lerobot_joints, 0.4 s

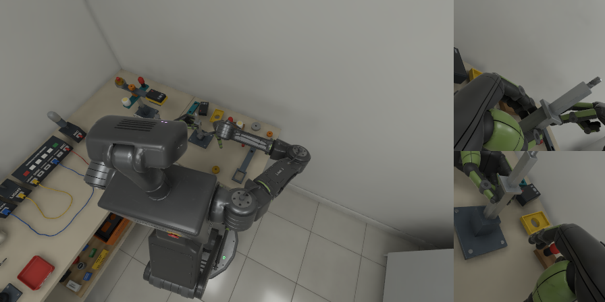R joints 70 33 -85 118 40 -73 60, 436 -24 132, 0 0 -100, 88 47 0, 96, tips 15 -12 123, 23 106 124, 6 106 125, -10 40 66, -21 39 60. L joints 17 38 -33 84 141 -41 -14, 476 104 130, -16 -99 -2, -99 16 -2, 14, tips 15 -32 124, 22 -61 125, 6 -60 125, -10 -43 56, -22 -42 51. Torso joints 457. Base. Camera -96 -225 1017, 46 14 -88, 27 -96 -1
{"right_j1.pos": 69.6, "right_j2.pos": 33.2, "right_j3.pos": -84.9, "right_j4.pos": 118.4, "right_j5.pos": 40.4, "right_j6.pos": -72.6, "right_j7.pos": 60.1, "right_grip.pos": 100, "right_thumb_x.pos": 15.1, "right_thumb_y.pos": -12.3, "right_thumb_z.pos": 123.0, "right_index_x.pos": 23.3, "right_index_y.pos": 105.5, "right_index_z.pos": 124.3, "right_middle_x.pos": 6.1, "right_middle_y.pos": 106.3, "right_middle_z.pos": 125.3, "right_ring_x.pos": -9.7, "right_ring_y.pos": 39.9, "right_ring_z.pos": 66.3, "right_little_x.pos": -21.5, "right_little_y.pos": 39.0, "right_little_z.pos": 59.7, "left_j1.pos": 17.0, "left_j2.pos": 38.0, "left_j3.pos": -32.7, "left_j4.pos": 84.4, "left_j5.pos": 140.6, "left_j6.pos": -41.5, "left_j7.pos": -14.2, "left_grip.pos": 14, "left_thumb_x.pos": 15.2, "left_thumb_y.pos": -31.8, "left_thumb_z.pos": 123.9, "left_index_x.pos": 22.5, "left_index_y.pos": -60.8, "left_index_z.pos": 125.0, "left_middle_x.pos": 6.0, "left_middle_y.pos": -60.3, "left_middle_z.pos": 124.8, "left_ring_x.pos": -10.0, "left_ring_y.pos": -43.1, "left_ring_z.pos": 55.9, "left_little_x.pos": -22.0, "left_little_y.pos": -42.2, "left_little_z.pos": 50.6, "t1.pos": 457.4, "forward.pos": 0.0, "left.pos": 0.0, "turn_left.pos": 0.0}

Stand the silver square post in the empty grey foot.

{"right_j1.pos": 69.6, "right_j2.pos": 33.2, "right_j3.pos": -84.9, "right_j4.pos": 118.4, "right_j5.pos": 40.4, "right_j6.pos": -72.6, "right_j7.pos": 60.1, "right_grip.pos": 100, "right_thumb_x.pos": 14.9, "right_thumb_y.pos": -12.0, "right_thumb_z.pos": 123.1, "right_index_x.pos": 23.1, "right_index_y.pos": 105.6, "right_index_z.pos": 124.3, "right_middle_x.pos": 5.9, "right_middle_y.pos": 106.3, "right_middle_z.pos": 125.3, "right_ring_x.pos": -9.8, "right_ring_y.pos": 39.9, "right_ring_z.pos": 66.1, "right_little_x.pos": -21.3, "right_little_y.pos": 39.1, "right_little_z.pos": 59.6, "left_j1.pos": 16.6, "left_j2.pos": 36.7, "left_j3.pos": -32.3, "left_j4.pos": 82.4, "left_j5.pos": 140.5, "left_j6.pos": -42.6, "left_j7.pos": -15.7, "left_grip.pos": 1, "left_thumb_x.pos": 17.8, "left_thumb_y.pos": -64.0, "left_thumb_z.pos": 109.8, "left_index_x.pos": 20.5, "left_index_y.pos": -43.9, "left_index_z.pos": 118.0, "left_middle_x.pos": 5.1, "left_middle_y.pos": -42.5, "left_middle_z.pos": 115.9, "left_ring_x.pos": -10.2, "left_ring_y.pos": -43.4, "left_ring_z.pos": 55.7, "left_little_x.pos": -21.6, "left_little_y.pos": -42.2, "left_little_z.pos": 50.5, "t1.pos": 457.4, "forward.pos": -0.2, "left.pos": 0.0, "turn_left.pos": 0.0}
